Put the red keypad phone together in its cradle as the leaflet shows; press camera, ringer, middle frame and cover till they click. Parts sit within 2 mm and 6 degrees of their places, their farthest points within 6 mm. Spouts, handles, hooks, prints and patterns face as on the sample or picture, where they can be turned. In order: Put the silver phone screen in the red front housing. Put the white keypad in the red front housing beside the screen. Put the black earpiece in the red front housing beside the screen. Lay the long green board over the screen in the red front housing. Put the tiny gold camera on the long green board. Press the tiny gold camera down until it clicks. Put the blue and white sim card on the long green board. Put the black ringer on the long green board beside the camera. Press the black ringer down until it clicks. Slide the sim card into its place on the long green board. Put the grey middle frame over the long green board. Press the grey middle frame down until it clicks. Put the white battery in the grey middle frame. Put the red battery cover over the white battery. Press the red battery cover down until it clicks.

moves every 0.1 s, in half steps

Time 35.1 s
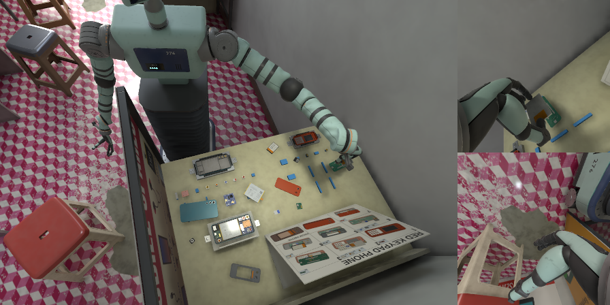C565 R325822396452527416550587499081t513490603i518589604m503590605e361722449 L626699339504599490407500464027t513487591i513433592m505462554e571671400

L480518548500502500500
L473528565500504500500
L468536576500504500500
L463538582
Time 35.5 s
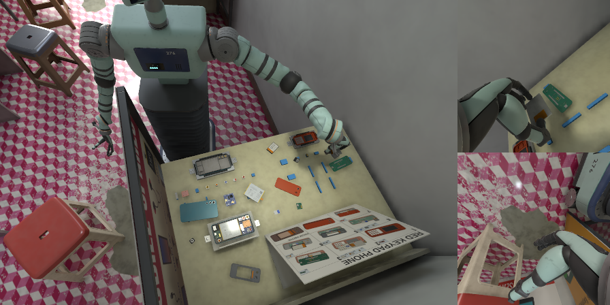C565 R325822396452527416550587499081t513490603i518589604m503590605e361722449 L620706353505599489406501466027t514487591i513433592m505462554e575680417

L462538584501502503500
L463540582501504503500
L465542581502504501500
L466544579502504501500
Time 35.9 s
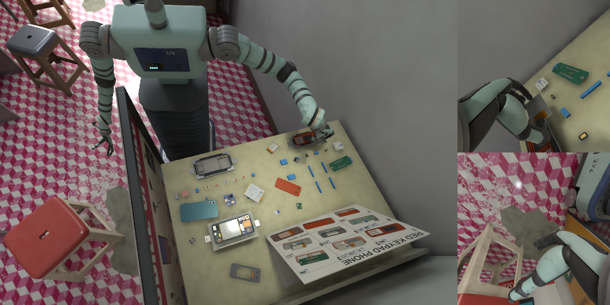C565 R325822396452527416550587499081t513490603i518589604m503590605e361722449 L612716370504599489405501469027t514487591i513433592m505462554e574687437

L470544568
L476542551
L486536531
L493530514500502500500
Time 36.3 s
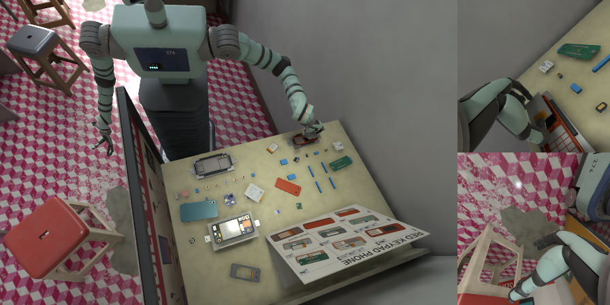C565 R325822396452527416550587499081t513490603i518589604m503590605e361722449 L608725380503599490405500470027t514487591i513433592m505462554e571691450

L497520505
L499510502
hold
hold
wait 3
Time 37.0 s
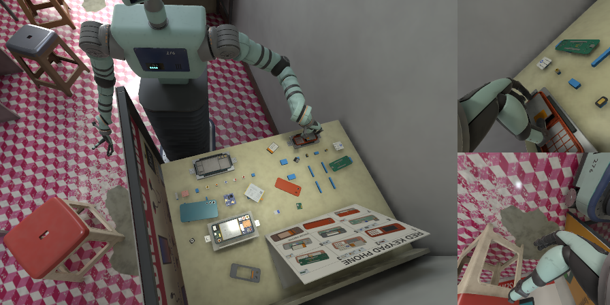C565 R325822396452527416550587499081t513490603i518589604m503590605e361722449 L608727380503599490404500471027t514487591i513433592m505462554e570692451

L501498498
hold
hold
L497496501
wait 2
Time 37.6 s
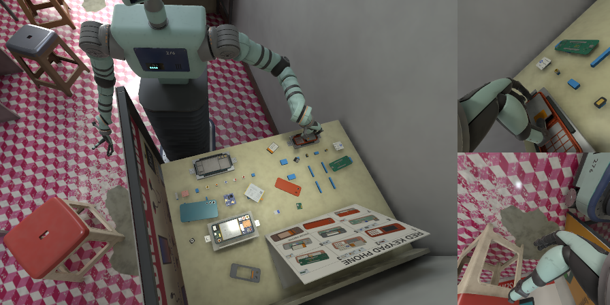C565 R325822396452527416550587499081t513490603i518589604m503590605e361722449 L608728380503599489404500471027t514487591i513433592m505462554e570692451

L497498501504498502500
L495502502e504496493
L495506502504498500500
L496508503
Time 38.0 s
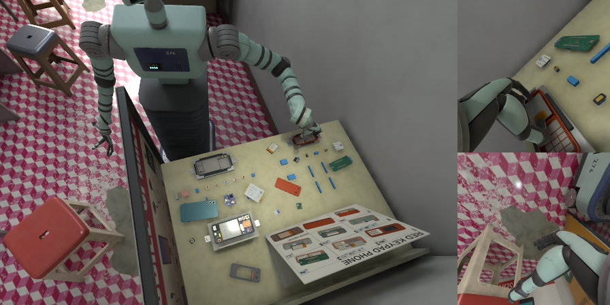C565 R325822396452527416550587499081t513490603i518589604m503590605e361722449 L608729380503600493405500469027t514487591i513433592m505462554e570692450

L498506504502500501500
L499502502
hold
L498498499
hold
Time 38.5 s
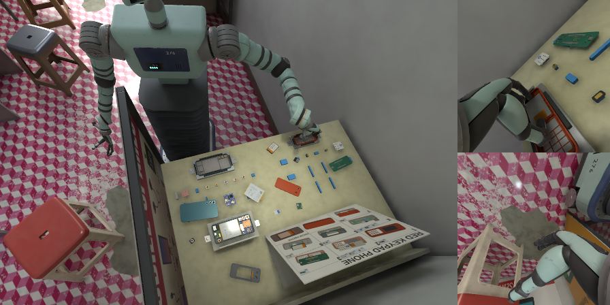C565 R325822396452527416550587499081t513490603i518589604m503590605e361722449 L608730380502600493405500469027t514487591i513433592m505462554e570692449

L500496500
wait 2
Lt499497500i500504499
Lt500499500i500501500
Lt500501500i500499500
Lt499501500i500498500
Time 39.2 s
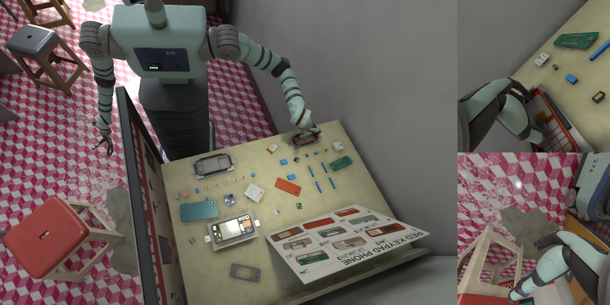C565 R325822396452527416550587499081t513490603i518589604m503590605e361722449 L608730380502600493405500469027t513487591i513434592m505462554e570692449

Lt500502500i500497500
Lt500503500m500501503
Lm500500505
Lm500500505
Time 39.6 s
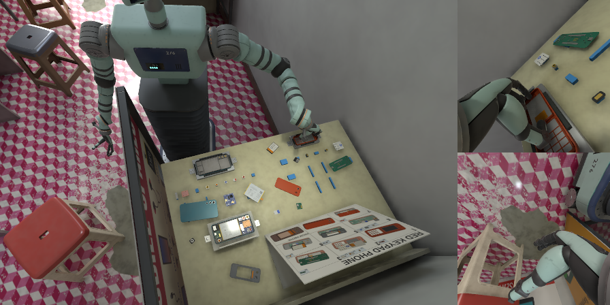C565 R325822396452527416550587499081t513490603i518589604m503590605e361722449 L608730380502600493405500469031t513490591i513431592m505463557e570692449

Lm500500505
L498486504
L496476507
L495476509
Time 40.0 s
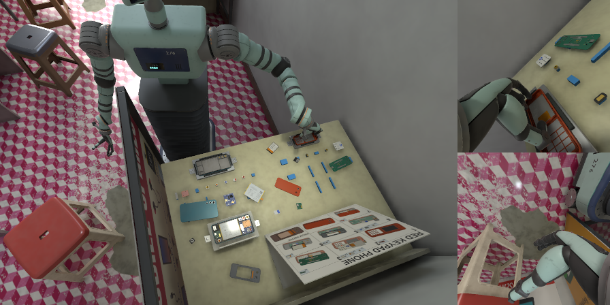C565 R325822396452527416550587499081t513490603i518589604m503590605e361722449 L607728381502600493405500469031t513491591i513431592m505463562e570692450

L497482510
L497490505m500500501
hold
hold
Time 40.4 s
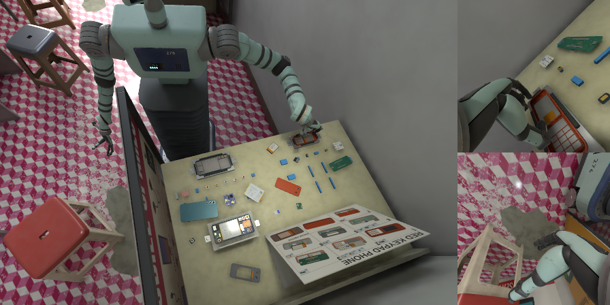C565 R325822396452527416550587499081t513490603i518589604m503590605e361722449 L607726382502600493405500469031t513491591i513431592m505463562e571691451

hold
L504484500t500499500i500501500
L515472497t500496500i500504500m500500498
L542474488498500499500t500499500i500501500m500501500
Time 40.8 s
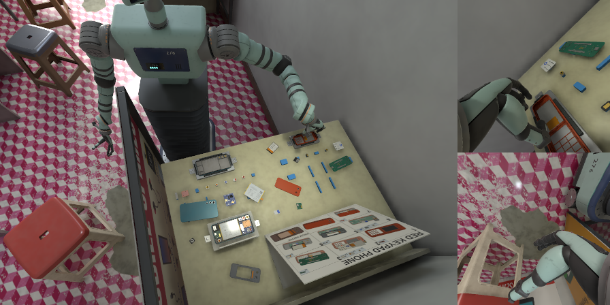C565 R325822396452527416550587499081t513490603i518589604m503590605e361722449 L610723381502600493405500469028t513489591i513433592m505463562e571690450

L572480478496498498500t500496500i500504499m500500499
L590486474494498499500t500501500i500499500m500500501
L597494473495500497500
L594500474495500497500
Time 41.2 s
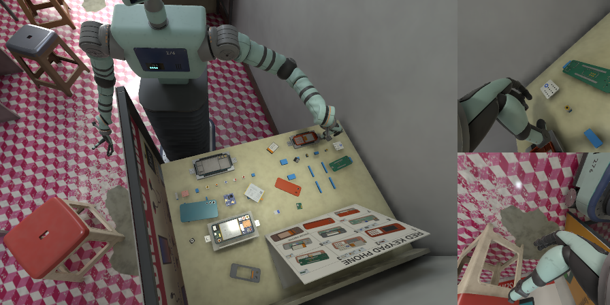C565 R325822396452527416550587499081t513490603i518589604m503590605e361722449 L630721375503599490405499468028t513489591i513432592m505463562e575686441

L586504477495498497500
L565510482496498495500
L542516488
L521516495
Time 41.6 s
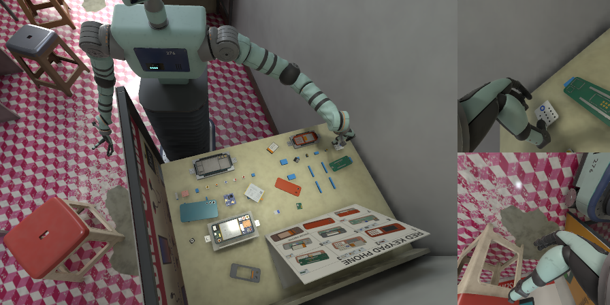C565 R325822396452527416550587499081t513490603i518589604m503590605e361722449 L643725371504599488406500467029t513489591i513432592m505463562e576683431

L504512500
hold
L496500503498500499500
hold
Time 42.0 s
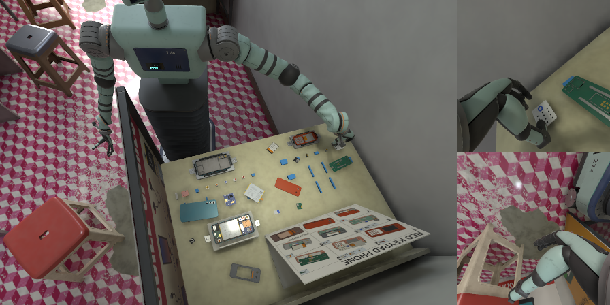C565 R325822396452527416550587499081t513490603i518589604m503590605e361722449 L643726371504599487406500467029t513489591i513432592m505463562e576683431

hold
L500504500
L499514502
L497518501
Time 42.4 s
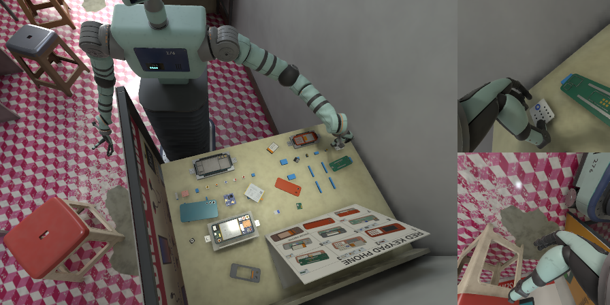C565 R325822396452527416550587499081t513490603i518589604m503590605e361722449 L643729371504599487406500467029t513489591i513432592m505463562e575684430

L497518501
L499512502
L499506502t500499499i500501499
hold
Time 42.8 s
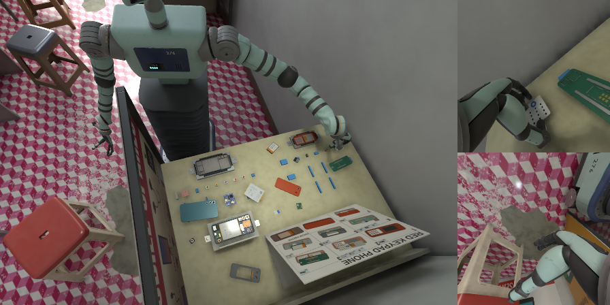C565 R325822396452527416550587499081t513490603i518589604m503590605e361722449 L643732371504599487406500467028t513489591i513433591m505463562e575685430

L497498501t500499500i500501500
Lt500497500i500503500
Lt500499500i500501500
L499496502t500496499i500504499m500500498
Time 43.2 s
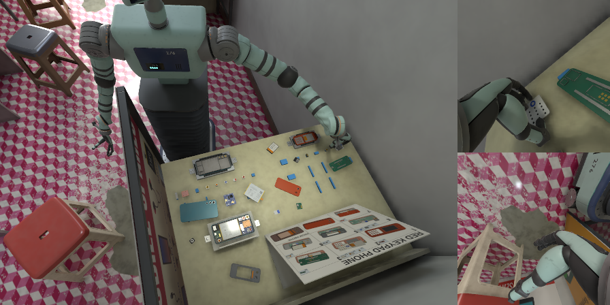C565 R325822396452527416550587499081t513490603i518589604m503590605e361722449 L643733371505599487406500467025t513487590i513435591m505463562e575686430

Lt500498500i500501500m500501500
Li500502500
Lt500498500i500503500m500500498
Lm500500497
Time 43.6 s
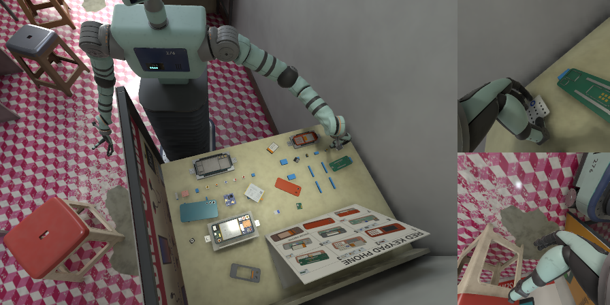C565 R325822396452527416550587499081t513490603i518589604m503590605e361722449 L643733371505599487406500467022t513485590i513437591m505464561e575686430

Lt501497499i501504499
Lt501496499i501504499m500500497
Lt501495499i501505499
Lt500495499i500505499m500500497
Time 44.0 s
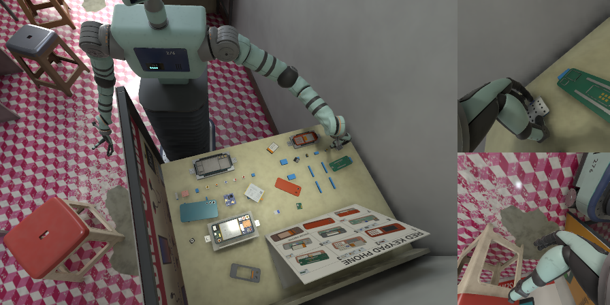C565 R325822396452527416550587499081t513490603i518589604m503590605e361722449 L643733371504599487406500467019t514483590i514439591m505464557e575686430

Lt500497500i500503500m500500497
L497488501
L496478503t500500501i500501500m500499500
L492464503500502500500i500501500m500500502
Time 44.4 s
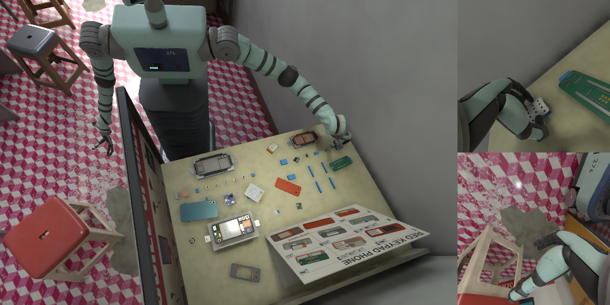C565 R325822396452527416550587499081t513490603i518589604m503590605e361722449 L643730371504599487405500467018t514482591i514440591m505463555e575685430

L480450503i500500499m500500503e508484520
L449450508t500500499i500499500m500500503e505494539
L418458512e497510550
L401474514i500501500m500500502e490520546
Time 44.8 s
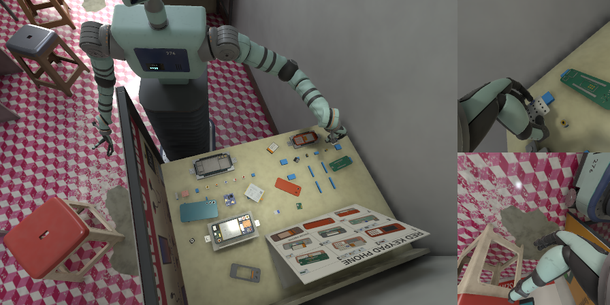C565 R325822396452527417550587499081t513490603i518589604m503590605e361723449 L632722372505599487405500468020t514483591i514438592m505463559e576685438

L394486513m500500502
L393496512501502503500
L394502513
L404508512t499500500m500500501
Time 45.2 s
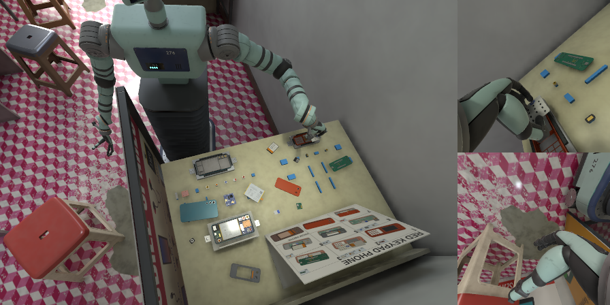C565 R325822396452527416550587499081t513490603i518589604m503590605e361722449 L607721375505599487405500469020t514483590i514438592m505463560e572691446

L419516510
L445524506
L471526503500500500500
L487522503
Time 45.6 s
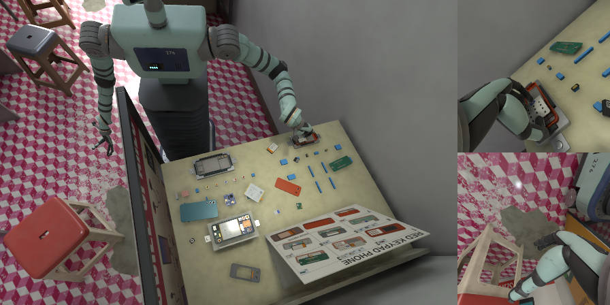C565 R325822396452527416550587499081t513490603i518589604m503590605e361722449 L597726376505599487405501469020t513483591i514438592m505463561e568696448

L497512501
L499504502
hold
hold
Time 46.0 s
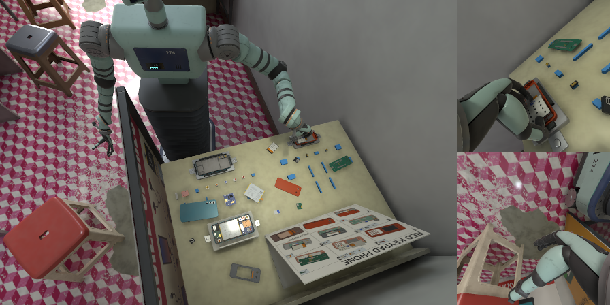C565 R325822396452527416550587499081t513490603i518589604m503590605e361722449 L597728376505599487405500469020t513483591i514438592m505463561e568696448

L497502501498502499500
L497506501498504499500
L499504502497502501500
L499502502
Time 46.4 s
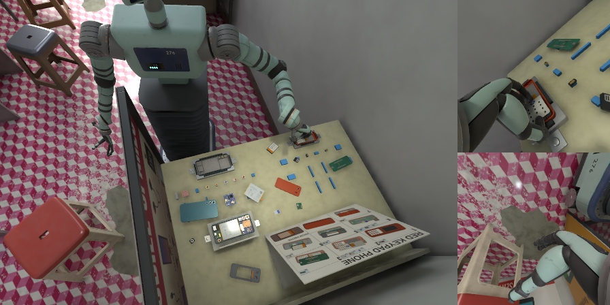C565 R325822396452527416550587499081t513490603i518589604m503590605e361722449 L597729376504599485404500471020t513483591i514438592m505463561e567696450

L499502502
hold
hold
hold
Li500501500
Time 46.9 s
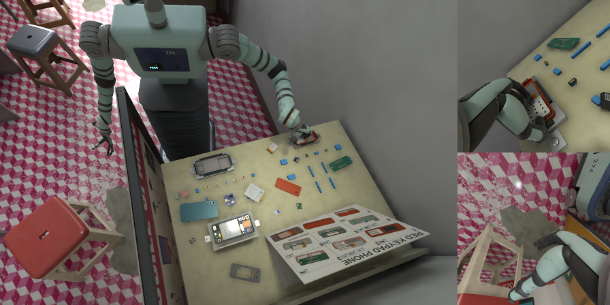C565 R325822396452527416550587499081t513490603i518589604m503590605e361722449 L597730376504599485404500471020t513483591i514438592m505463561e567696450

Li500501500
Lt500501500i500499500
Lt500502500i500498500
Lt500503500i500497500
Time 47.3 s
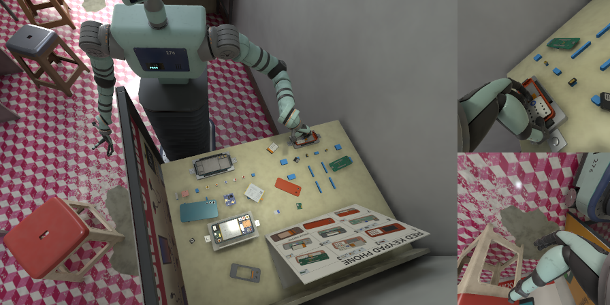C565 R325822396452527416550587499081t513490603i518589604m503590605e361722449 L597730376504599485404500471023t513485591i513436592m505463561e567696450

Lt500503500i500497500
Lt498504500i499496499
Lt499504500m500500501
Lt499503500
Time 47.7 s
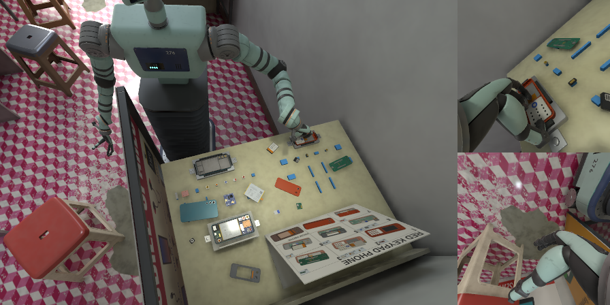C565 R325822396452527416550587499081t513490603i518589604m503590605e361722449 L597730376504599485404500471029t512489591i513432591m505463562e567696450

hold
Lt500502500
Lt501502500
L497492501
L497482505
L498476508t500499500
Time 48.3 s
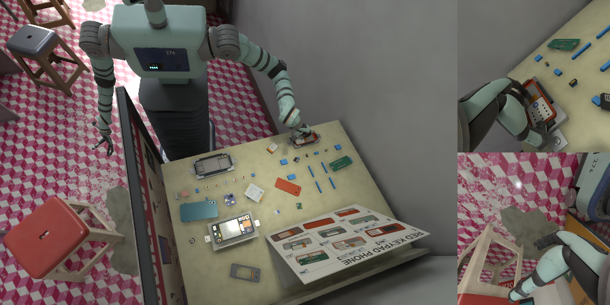C565 R325822396452527416550587499081t513490603i518589604m503590605e361722449 L597728377504599485404500471031t513491591i513432591m505463562e567696450

L495478509
L496486507
L498494504
L499496502
hold
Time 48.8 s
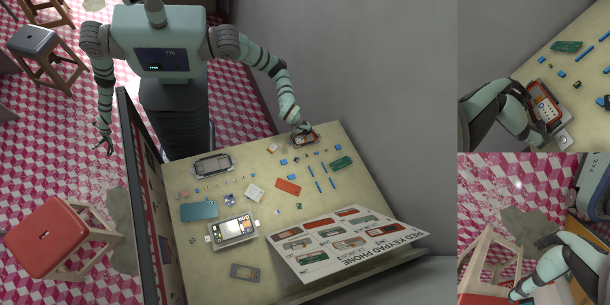C565 R325822396452527416550587499081t513490603i518589604m503590605e361722449 L596725378504599485404500471029t513489591i513432591m505463562e567696451

hold
L500494500504500500500
L500490500510500503500e510490485
L498486499515500506500
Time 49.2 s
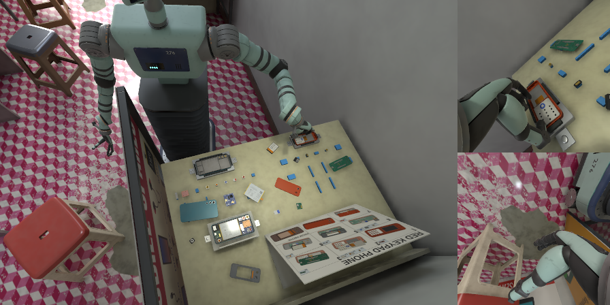C565 R325822396452527416550587499081t513490603i518589604m503590605e361722449 L596724378503599490404500471029t513489591i513432591m505463562e568695449

L499484497518500505500
L501486498516502504500e516480477
L501488498510500503500e517474489
Le512482495
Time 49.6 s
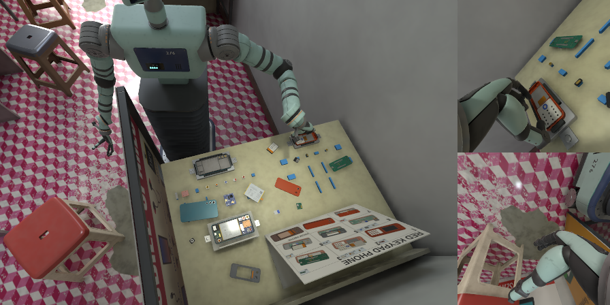C565 R325822396452527416550587499081t513490603i518589604m503590605e361722449 L596722378500600500404500471029t513489591i513432591m505463562e572691445

hold
hold
L499496502
hold
Lt513494503i500494503m500500505
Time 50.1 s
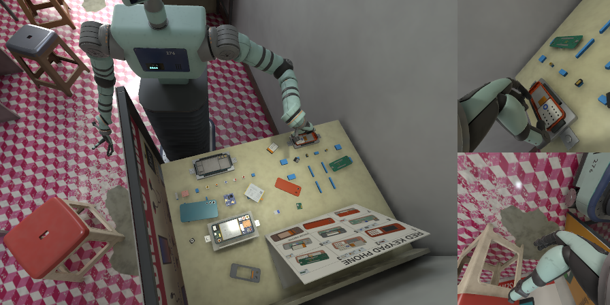C565 R325822396452527416550587499081t513490603i518589604m503590605e361722449 L596722378500600500404500471029t513489591i513432591m505463562e572690445

Lt534478501i502475504m499491527
Lt544460492i505460498m498455543
Lt534446478i508461491m498418525
Lt508444471i507474488m500418496
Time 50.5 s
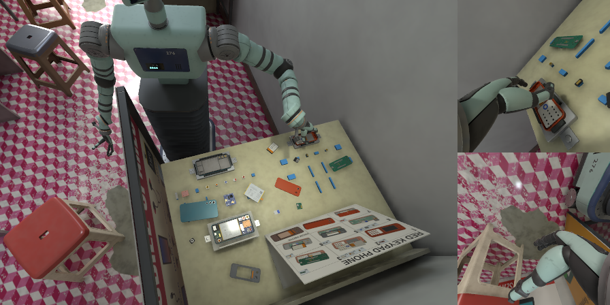C565 R325822396452527416550587499081t513490603i518589604m503590605e361722449 L596722378500600500404500471036t562445581i518389589m503405606e572690445

Lt493459475i505488491
Lt486477486i503496496m501489493
Lt490495499i499506507m500505504
Lt494510508i493531521m499538516
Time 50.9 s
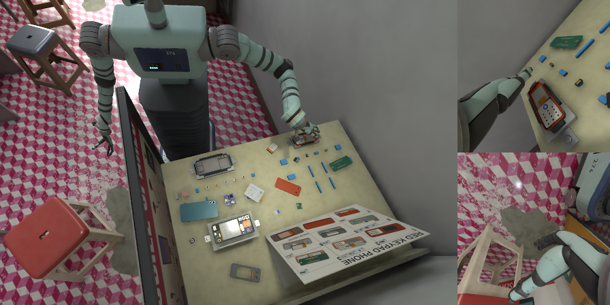C565 R325822396452527416550587499081t513490603i518589604m503590605e361722449 L596722378500600500404500471019t550415563i521385588m504381595e572690445

Lt490524512i492560523m500573499
Lt481534508i495567513m501576469
Lt472538497i499546502m502548461
Lt479527495i501521498
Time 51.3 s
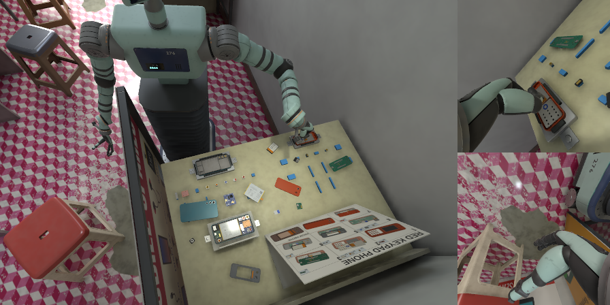C565 R325822396452527416550587499081t513490603i518589604m503590605e361722449 L596722378500600500404500471000t528452571i514453607m505462571e572690445

Lt487516497i500506499
Lt495505499i500503499m500501495
L499498502t499503500i500503499m500500496
L499506502t499501499i500503499
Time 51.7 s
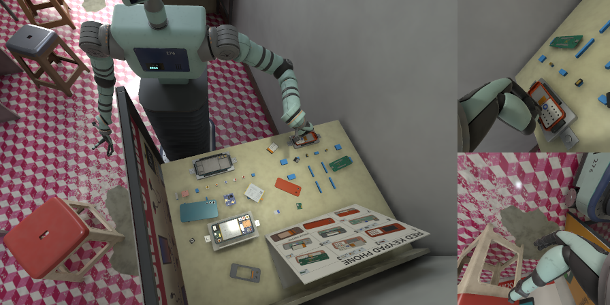C565 R325822396452527416550587499081t513490603i518589604m503590605e361722449 L596722378500600500404500471000t520462569i514458605m505463564e572690445

L499512502t499501499
L499514502t499500499
L497514501t499500499
L497512501t499500499
